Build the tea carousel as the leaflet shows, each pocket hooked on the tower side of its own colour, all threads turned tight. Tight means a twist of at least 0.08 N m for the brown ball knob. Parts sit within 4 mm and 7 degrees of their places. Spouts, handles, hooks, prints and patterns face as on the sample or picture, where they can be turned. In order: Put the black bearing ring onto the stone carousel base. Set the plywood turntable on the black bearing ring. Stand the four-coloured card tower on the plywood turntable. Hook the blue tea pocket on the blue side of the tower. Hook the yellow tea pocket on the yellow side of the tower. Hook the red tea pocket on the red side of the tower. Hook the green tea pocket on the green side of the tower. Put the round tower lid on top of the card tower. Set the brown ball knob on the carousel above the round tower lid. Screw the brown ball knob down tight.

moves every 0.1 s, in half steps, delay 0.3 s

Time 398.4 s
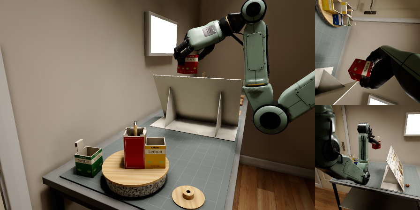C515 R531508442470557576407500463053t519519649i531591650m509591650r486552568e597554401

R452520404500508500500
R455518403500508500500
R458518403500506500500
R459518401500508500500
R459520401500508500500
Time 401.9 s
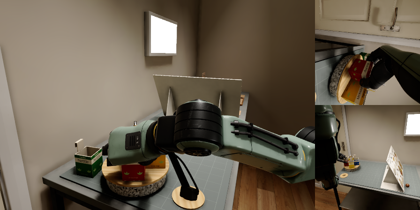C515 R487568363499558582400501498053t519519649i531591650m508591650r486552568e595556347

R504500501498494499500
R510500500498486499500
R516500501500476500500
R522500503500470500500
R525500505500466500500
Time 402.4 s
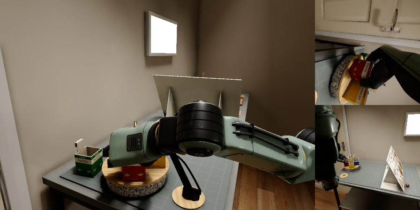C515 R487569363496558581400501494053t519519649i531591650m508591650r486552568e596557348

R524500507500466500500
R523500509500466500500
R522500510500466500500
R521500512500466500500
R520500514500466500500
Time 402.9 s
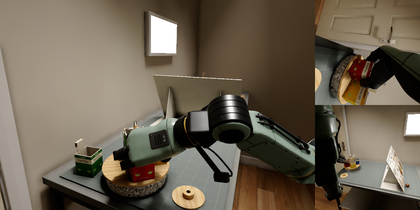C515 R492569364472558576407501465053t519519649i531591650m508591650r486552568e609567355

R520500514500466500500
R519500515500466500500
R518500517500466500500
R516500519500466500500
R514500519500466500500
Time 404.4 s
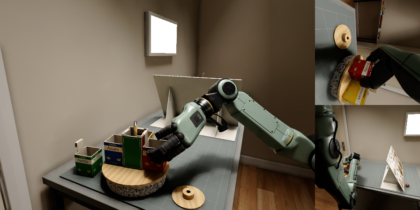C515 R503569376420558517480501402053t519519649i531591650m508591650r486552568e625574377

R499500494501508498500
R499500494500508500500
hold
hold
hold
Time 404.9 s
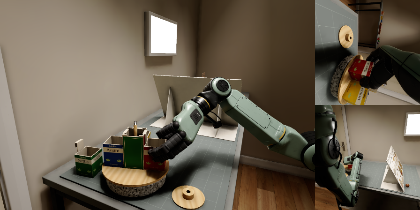C515 R503569377420558511487501401053t519519649i531591650m508591650r486552568e622573380

Rt500505499i500498500m500497499
Rt499500500i500499500m500499500
Rt500499500i500501500m500501500
hold
Rt501500500i500502500m500501500
Rt500499500m500501500
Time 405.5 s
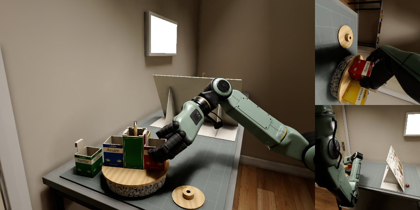C515 R503569377419558511486501401054t519517649i531591650m508591650r486552568e622573380

Rt500495500i500505500m500506500r500500501
Rt500492500i500508500m500509500r500498505
Rt500491500i500510500m500510500r500497508
Rt500495500r500497508
Rt500499500r500499506
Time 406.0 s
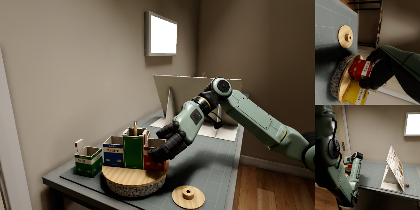C515 R503569377419558511486501401062t519514649i531595650m508596650r486552568e622573380

R503498499r500500504
R508488498
R509474497501502498500
R497452493504504491500r500500501
R478434492506504485500
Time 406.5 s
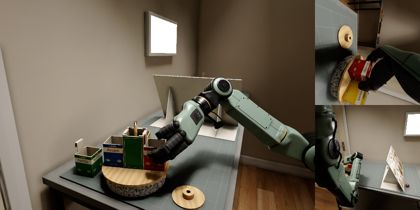C515 R504568377419558511486501401076t519509649i531604650m508604650r486549579e622573380

R456432497506506480500
R438436501507508476500
R425446507507508476500
R414458512506508477500
R413470513504508481500
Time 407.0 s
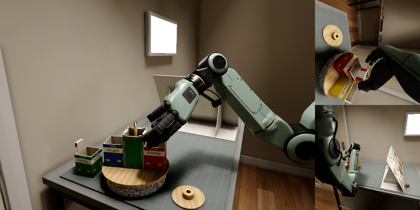C515 R498554376428567518483507402076t519509649i531604650m508604650r486549580e608566381

R419478512502508482500
R423484513504508483500
R430488510505508486500
R439490507504508488500
R444492508504506488500
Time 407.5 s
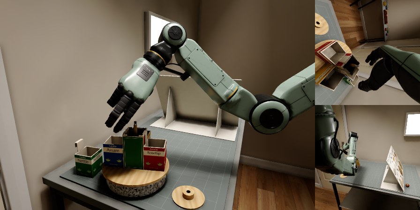C515 R476545379445580526478516404076t519509649i531604650m508604650r486549580e580544383

R446492509504506488500
R448494508501506491500
R455496505502504494500
R472498502
R489500502
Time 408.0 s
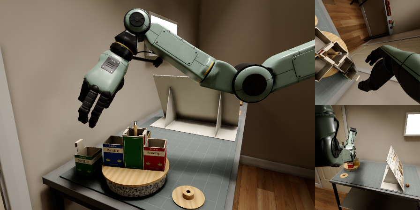C515 R460542382459585532474523406076t519509649i531604650m508604650r486549580e565521382

R498502503
R499500502
hold
hold
R500502500
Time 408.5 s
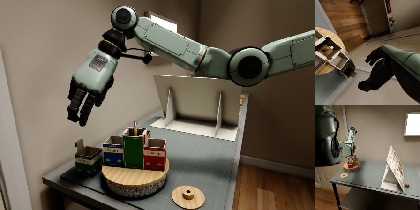C515 R454541382461586533473524407076t519509649i531604650m508604650r486549580e561511382

R500510500e500510500
R500526500e500526500
R500542500e500540500
R500550500e502546501
R500550500e502544501
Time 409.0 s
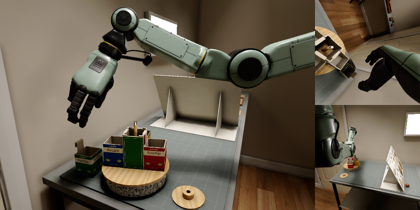C515 R454543382461586533473524407076t519509649i531604650m508604650r486549580e561512382

R502540501e500538500
R502534501e500534500
R500530500e500532500
R500530500e498532499
R500522500e497528501
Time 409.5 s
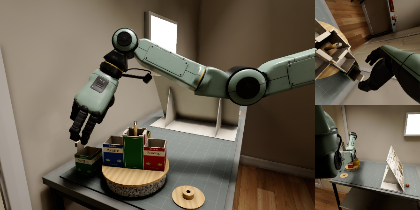C515 R454556382461586533473524407076t519509649i531604650m508604650r486549580e561523382

Re497514501
hold
hold
hold
hold
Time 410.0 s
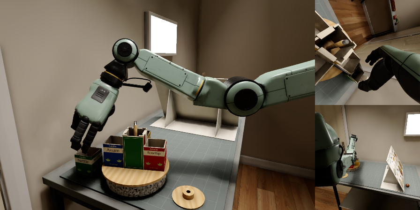C515 R454561382461586533473524407076t519509649i531604650m508604650r486549580e561531382

R503490499
R504484498
R499502502
R494526505
R492540509
R492542509
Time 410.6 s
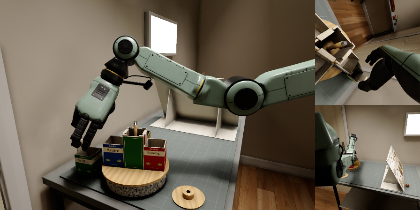C515 R455560382461586533473524407076t519509649i531604650m508604650r486549580e561530382

R495528507
R498510503
hold
hold
R497512501
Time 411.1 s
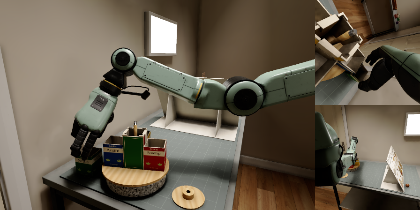C515 R453568384461586533473524407076t519509649i531604650m508604650r486549580e561531383

R495526504t500501500m500498500
R492538509t500504500i500496500m500495500
R488546511
R489540509t500504500m500495500
R494526505t500503500i500496500m500494500
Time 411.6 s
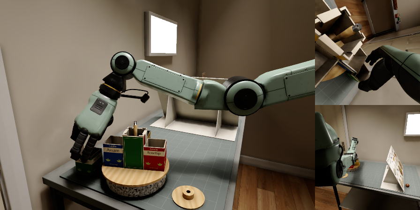C515 R452571384461586533473524407076t519509649i531604650m508603650r486549580e561531383

R498512503t500504500i500496500
Ri500496500m500494500
Rt500504500i500495500m500494500
Rt500504500i500495500m500494500
Rt500499500i500494500m500499500
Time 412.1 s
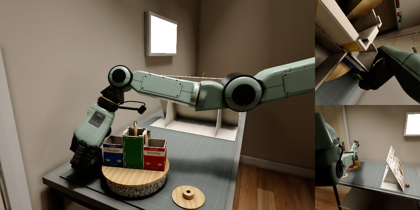C515 R450580386461586533473524407063t520514649i531598650m508595650r486549580e560528384

Rt500502500i500499500m500498499
Rt500507499i499498499m500497498r500500498
Rt501512499i499498499m500495498r500500496
Ri499496499
R500492500t500511499i500494500m500494499r500500496
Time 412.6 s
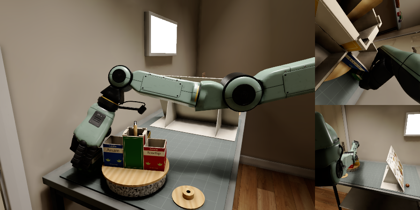C515 R450580387461586533473524407058t520514649i531592651m508590650r486549580e560528384

R498480499501502498500m500493499r500500497
R494470491500514500500r500500497
R491464484500524500500r500501497
R489464480500528500500
R485462480502532501500r500501497
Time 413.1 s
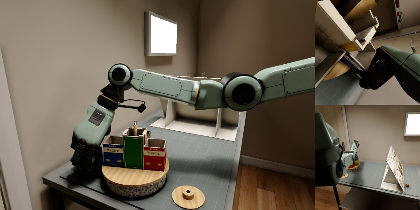C515 R449578387461586534473524407055t520517649i531593650m508590650r486549574e560527384

R485464480502534501500
R486464478500532500500t501511499r500501497
R488466479500532500500
R485464480500532500500
R486468481500526500500r500501499
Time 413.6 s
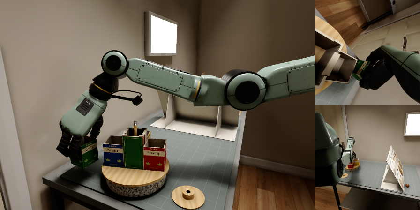C515 R446568382472586543448524418055t519517649i531592650m508590650r486550570e559525377

R488472482502518501500
R492484490502510501500
R496492495
hold
hold
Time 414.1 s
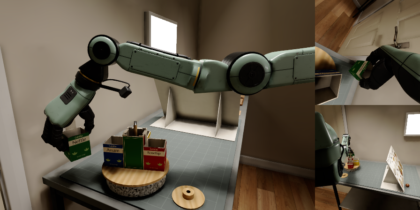C515 R443560377485586549428525435055t520517649i531592650m508590650r486551568e556513370

hold
R500498500
R500492500
R500482500e500484500
R500468500e500470500
R501458498e500462500
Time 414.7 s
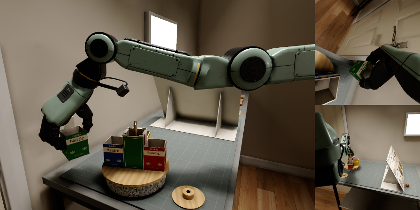C515 R443559376485586550427525436055t520517649i531592650m508590650r486552568e555511370

R503454499e500458500
R502454501e500456500
R500456500e500456500
R500460500e500460500
R500462500e500464500
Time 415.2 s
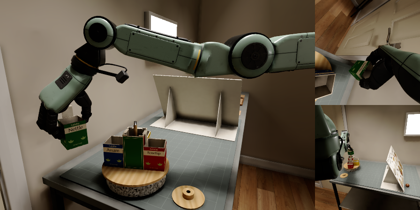C515 R443549376485586550427525436055t520517649i531592650m508590650r486552568e555503370

R502468501e500468500
R502466501e500464500
R500460500e500458500
R500458500e500458500
R500460500e502460501
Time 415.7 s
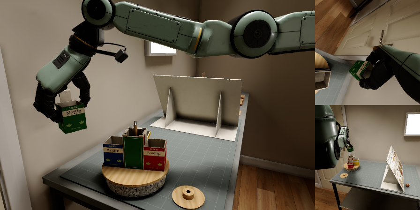C515 R443538376485586550427525436055t520517649i531592650m508590650r486552568e555492370

R500460500e500462500
R500464500e500466500
R500470500e502468501
R500468500e503466499
R502468501e500466500
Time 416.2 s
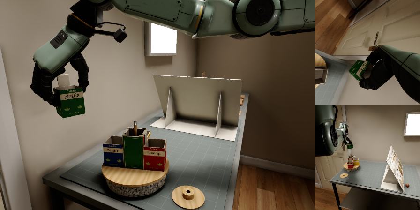C515 R443527376485586550427525436055t520517649i531592650m508590650r486552568e555480370

R502476501e502472501
hold
hold
hold
hold
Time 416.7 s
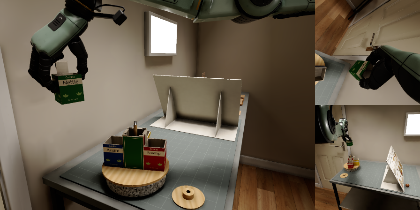C515 R443519376485586550427525436055t520517649i531592650m508590650r486552568e555471370

hold
R510502492500502500500
R519510486
R532524478500510500500
R540530474500520500500
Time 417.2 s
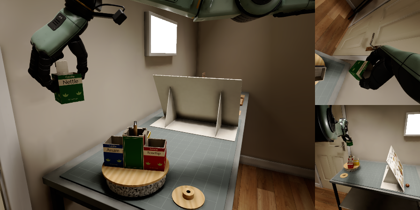C515 R443519376485586550427525436055t520517649i531592650m508590650r486552568e555471370

R547538467500526500500
R550542462500532500500
R552546460500536500500
R554548460500538500500
R555550463500538500500
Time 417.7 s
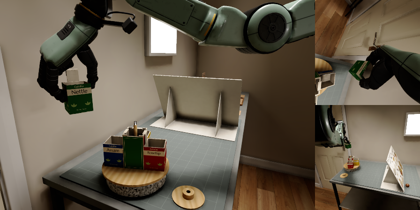C515 R452525370491586551419523446055t520517649i531592650m508590650r486552568e561492365

R553550466501538498500
R552556477501538498500
R552566492500538500500
R551572504500536500500
R550574512501534498500
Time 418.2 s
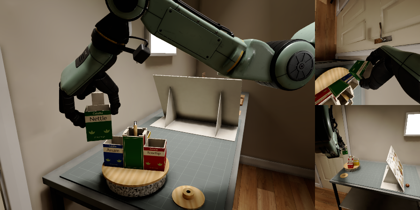C515 R468539360509586550405523478055t520517649i531592650m508590650r486552568e570509355

R539566517500526500500
R526552518500516500500
R514532515501508498500
R504516508
R501504503
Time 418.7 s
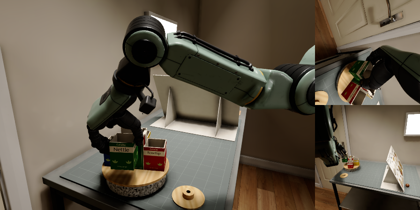C515 R482558361524586544403522509055t520517649i531592650m508590650r486552568e579521353

hold
hold
R500502507
R499506512
R499512509
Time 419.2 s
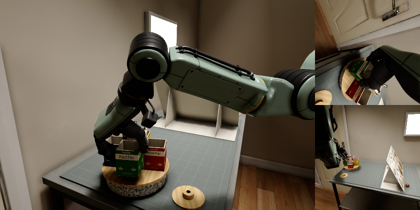C515 R484563363526586544403523513055t520517649i531592650m508590650r486552568e580523354

R501516503
R503516499
R501516498
R500512500
R500506500
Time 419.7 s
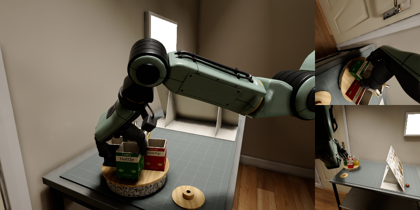C515 R484566364526586544403523513055t520517649i531592650m508590650r486552568e581524355

hold
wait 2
R500500500t501505500i500497500m500497500
Rt501500500i500499500m500499500
Rt500499500i500501500m500501500
hold
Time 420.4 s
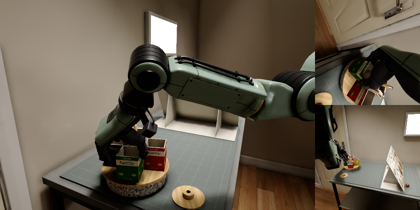C515 R484568364526586544403523513055t520517649i531592650m508590650r486552568e581524355

Rt499500500i500501500m500501500
Rt500499500i500501500m500501500
Rt500495500i500505500m500506500r500500501
Rt500491500i500508500m500511500r500498505
Ri500509500m500511500r500497508
Rt500497499m500507499r500497508
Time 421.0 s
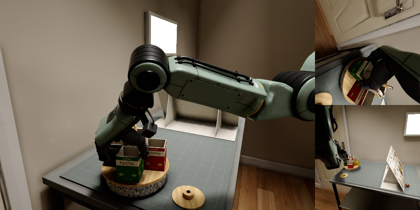C515 R484568364526586544403523513060t520514649i531594651m508592650r486552568e581524355

Rt500501499i500502499r500499506
R500496500t500502500r500500504
R499488497
R497478493499502502500r500500502
R500462490493502503500
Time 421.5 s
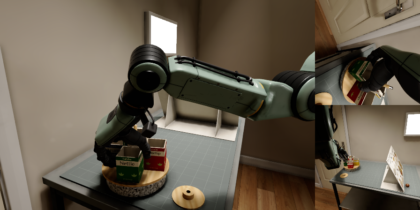C515 R484568364526586544403523513076t520508648i531603650m508604650r486548577e581524355

R502454489491504503500
R507462493488508504500
R509474494488508504500
R507486497492504502500
R503496499497502501500
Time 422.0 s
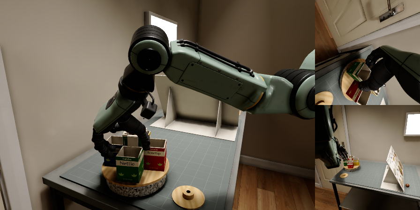C515 R484559362525589539403521514076t520509649i531603650m508604650r486548580e580523355

hold
hold
hold
hold
Rt500498500i499503501m500497499
